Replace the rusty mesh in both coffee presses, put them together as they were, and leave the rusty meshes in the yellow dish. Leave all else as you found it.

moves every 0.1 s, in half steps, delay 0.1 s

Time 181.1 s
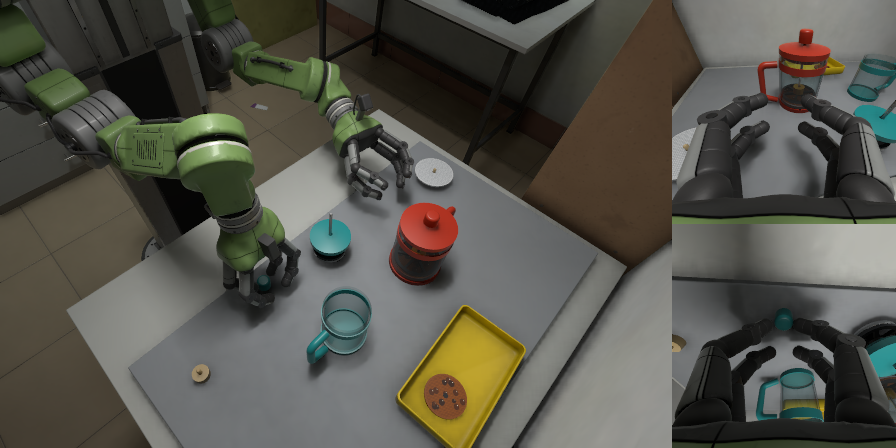C553 R474636321516598487565500576021t518481645i518518645m482518645r482482645e405602371 L525625366553524419416500445036t518526646i518474646m482475646r482526646e436623470

hold
hold
hold
Rt500504500i500495500m500495500r500505500
hold
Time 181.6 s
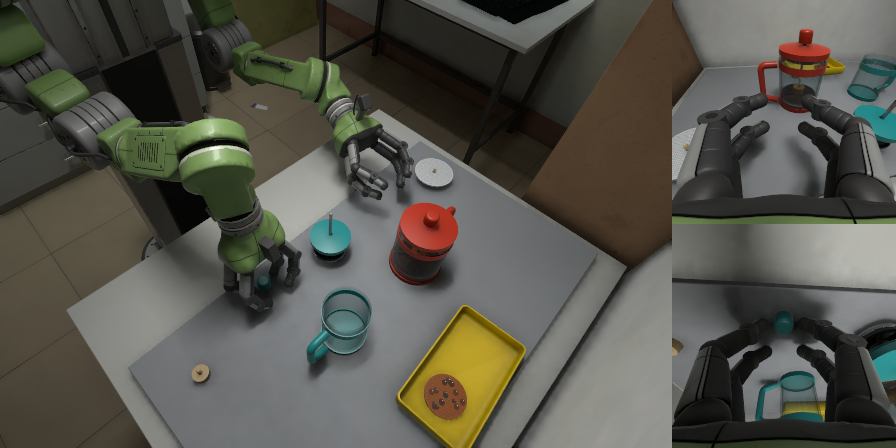C553 R474637321516598487565500576030t518477646i518523647m482523647r482477647e405603371 L525625366553524419416500445036t518526646i518474646m482475646r482526646e436623470

Rt500504500i500494500m500495500r500505500
Rt500504500i500494500m500495500r500505500
Rt500504500i500494500m500495500r500505500
Rt500499500i500499500m500495500r500505500
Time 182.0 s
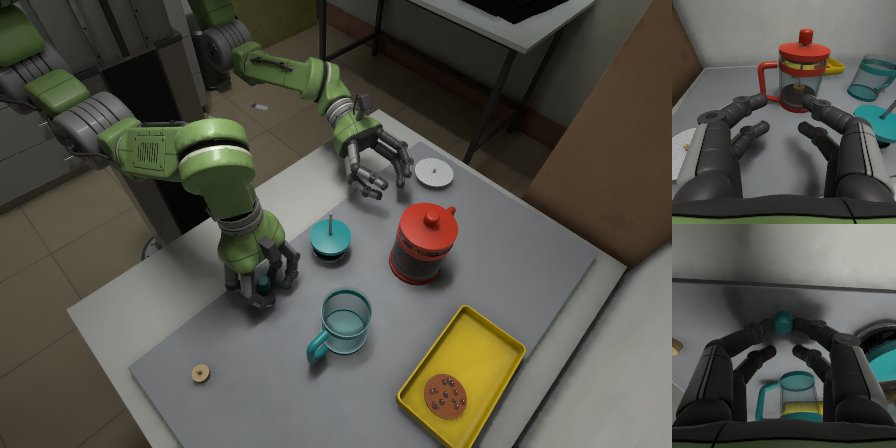C553 R474637321516598487565500576019t518482647i518517647m482517647r482483647e405603371 L525625366553524419416500445036t518526646i518474646m482475646r482526646e436623470

Rt500499500m500495500r500506500
Rm500495500r500506500
Rm500495500r500506500
Rm500495500r500506500
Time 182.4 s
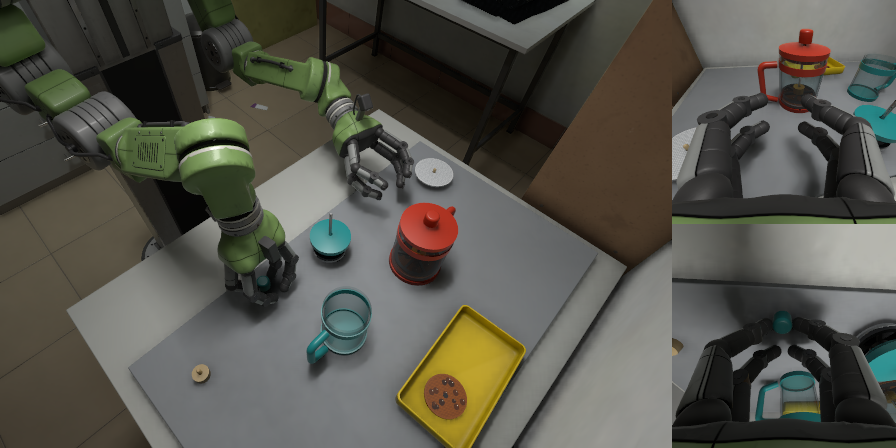C553 R474637321516598487565500576020t518480647i518517647m482510647r482490647e405603371 L525625366553524419416500445036t518526646i518474646m482475646r482526646e436623470

Rm500495500r500506500
Rt500501499i500497499m500499499r500502499
Rt500505498i500492497m500495497r500505497
Rt500508497i500487495m500490495r500510494
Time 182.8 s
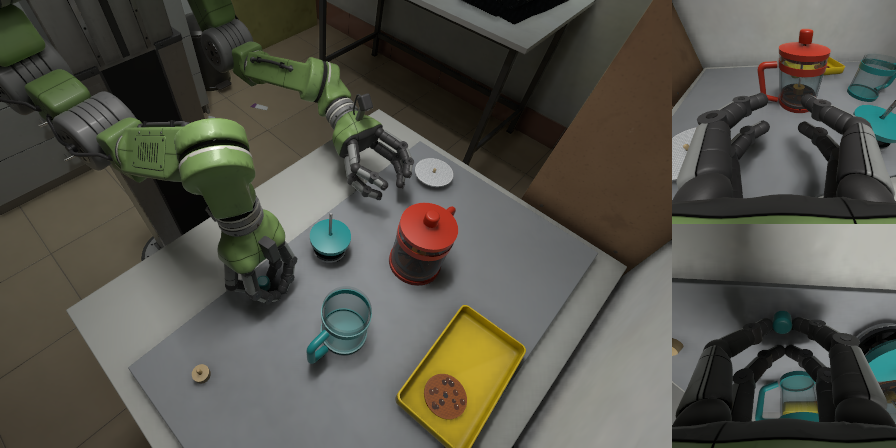C553 R474637321516598487565500576020t518481646i518516647m482508647r482494647e405603371 L525625366553524419416500445036t518526646i518474646m482475646r482526646e436623470

Rt500510497i500486495m500487494r500512494
hold
Rm500489495
Ri500487495
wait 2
R499482501
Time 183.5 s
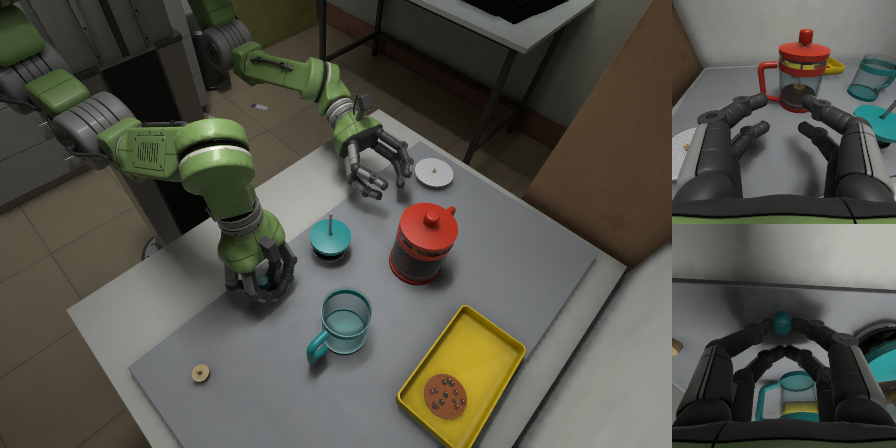C553 R474637321516598487565500576017t518482646i518515646m482506646r482495646e405603371 L525625366553524419416500445036t518526646i518474646m482475646r482526646e436623470

R499464501500498500500
R504446504
R514432509
R527426516
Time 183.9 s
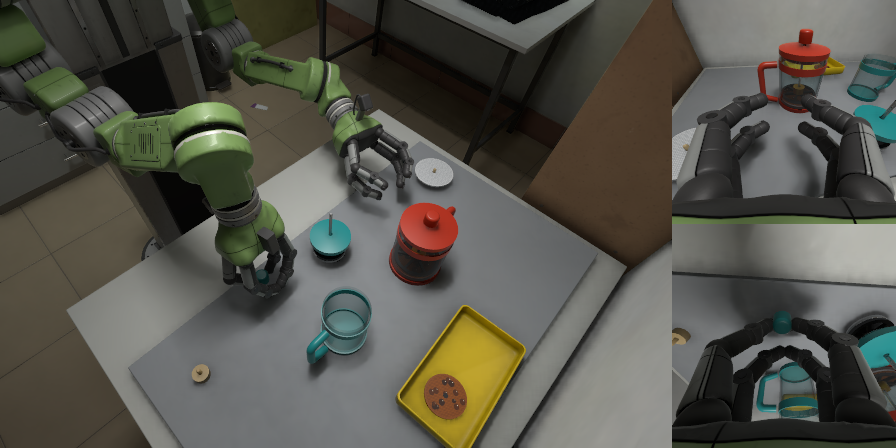C553 R475630321516598487564500577017t518482646i518515646m482506646r482495646e407599370 L525625366553524419416500445036t518526646i518474646m482475646r482526646e436623470

R538426522
R546426528
R553430532
R560446542
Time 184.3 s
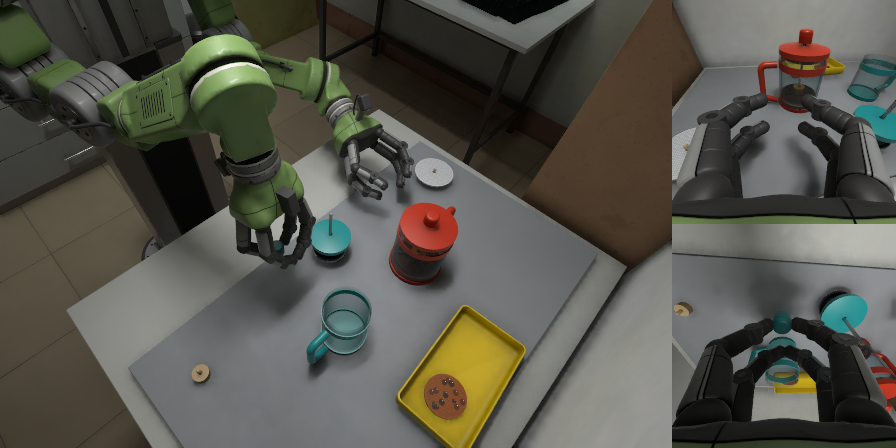C553 R483614325516598487564500577017t518482646i518515646m482506646r482495646e414587369 L525625366553524419416500445036t518526646i518474646m482475646r482526646e436623470

R563468551
R556486549
R544498543
R528510529
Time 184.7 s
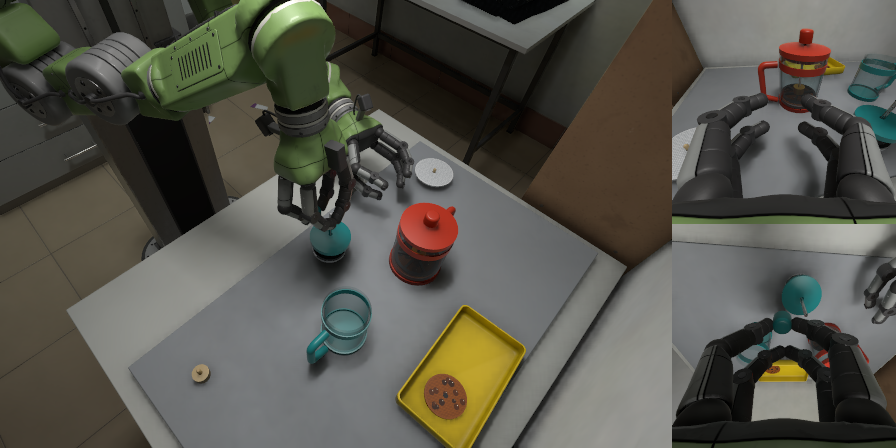C553 R496606335515598487564500577017t518482646i518515646m482506646r482495646e423579371 L525625367553524419416500445036t518526646i518474646m482475646r482526646e436622470

R511516514
R501510504
hold
hold
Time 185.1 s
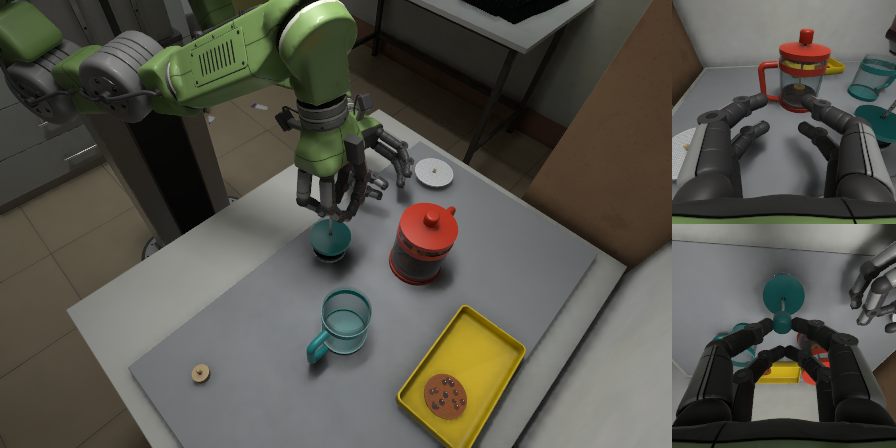C553 R501609339516598487564500577017t518482646i518515646m482506646r482495646e425580373 L525625367553524419416500445036t518526646i518474646m482475646r482526646e436623470

hold
R501504501
R503510500
R500508500
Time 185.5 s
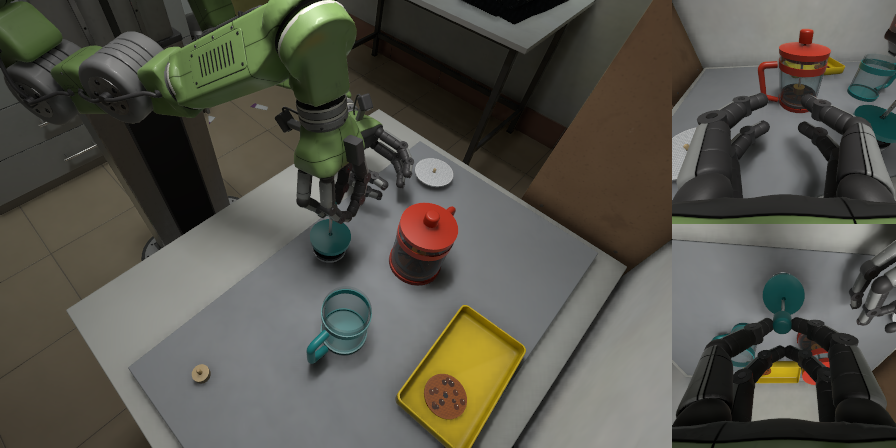C553 R501609339516598487564500577017t518482646i518515646m482506646r482495646e426580373 L525625367553524419416500445036t518526646i518474646m482475646r482526646e436623470

R497506500
R497506500
R497506500
R499504501
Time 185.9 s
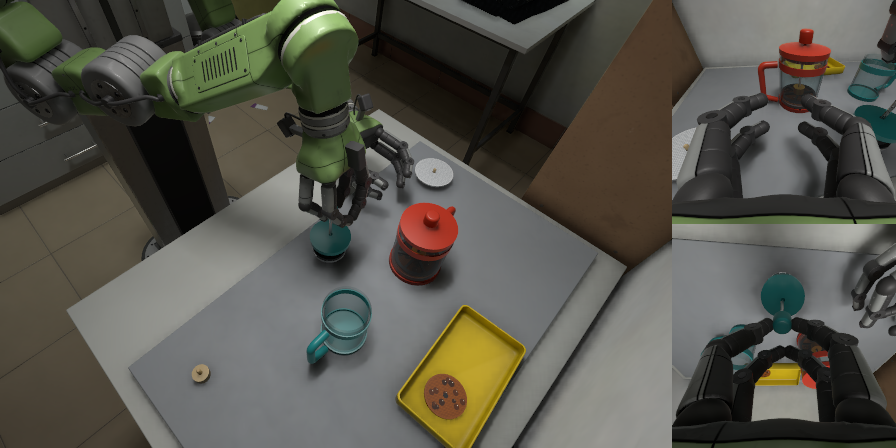C553 R501612339516598487564500577017t518482646i518515646m482506646r482495646e425582373 L525625367553524419416500445036t518526646i518474646m482475646r482526646e436623470

hold
hold
hold
R496500501
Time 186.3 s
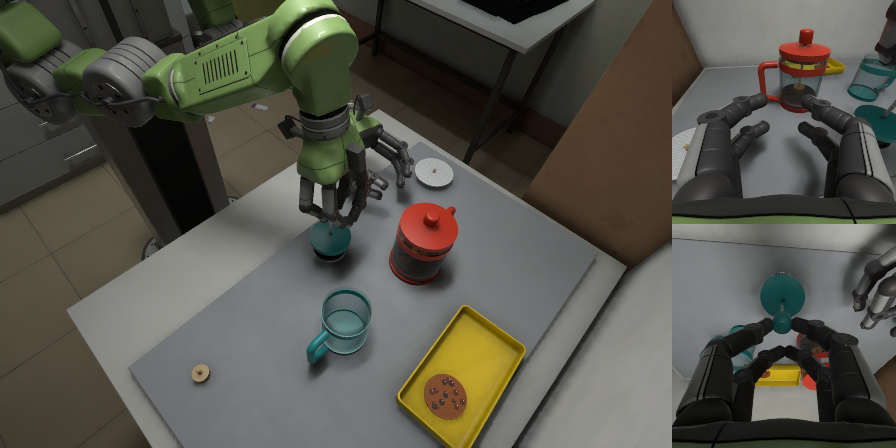C553 R502612339516598487564500577017t518482646i518515646m482506646r482495646e426582373 L525625367553524419416500445036t518526646i518474646m482475646r482526646e436623470

R494502500
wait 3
R499500501t500504499i500493498m500494498r500506498
Rt500499500i500499500m500499500r500501500
Ri500501500m500501500r500499500
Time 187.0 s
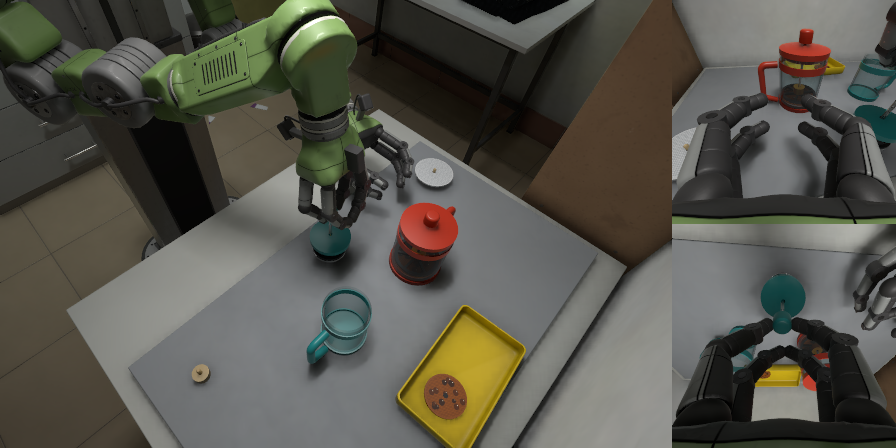C553 R501613339516598487564500577017t518482646i518515647m482507646r482495646e425582373 L525625367553524419416500445036t518526646i518474646m482475646r482526646e436623470

Rt500499500i500502500m500502500r500499500
Rt500498500i500502500r500498500
Rt500497500i500503500m500503500r500497500
Rt500492500i500508500m500513500r500487500
Rt500494500i500506500m500514500r500484500
Rt500498500m500512500
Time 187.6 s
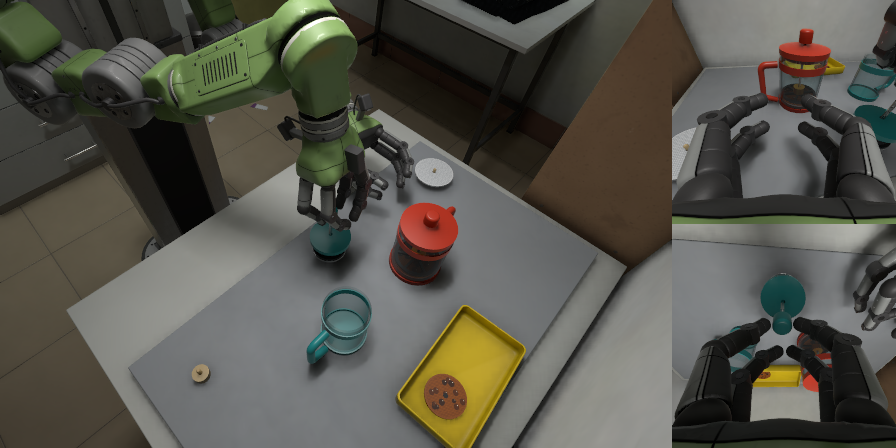C553 R501613339516598487564500577027t518477647i518520647m482512646r482490646e425582373 L525625367553524419416500445036t518526646i518474646m482475646r482526646e436623470

Rt500502500
hold
hold
R497498500t500495500i500507499m500507500r500493500
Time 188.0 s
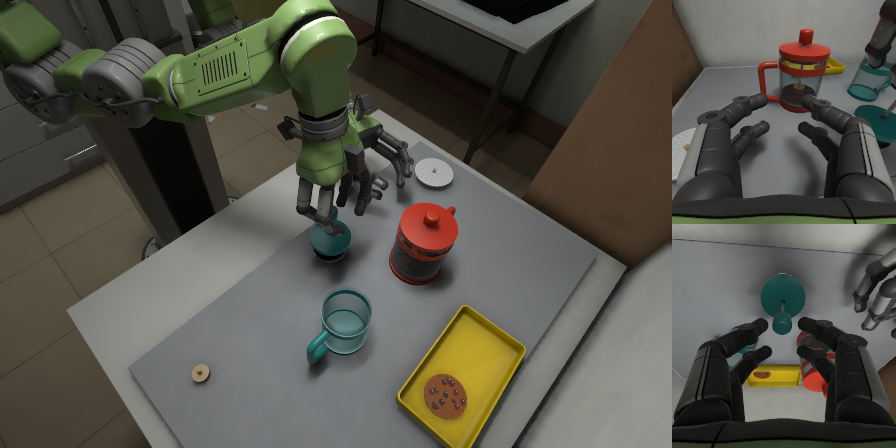C553 R501613339516598487564500577032t518475647i518524647m482524646r482476646e425582373 L525625367553524419416500445036t518526646i518474646m482475646r482526646e436623470

R497496500t500489500i500512499m500512500r500488500
Rt500484500i500517500m500516500r500483500
R497500503t500486500i500515500m500515500r500485500
R493512504504502507500m500510500e507502496 Le501498499
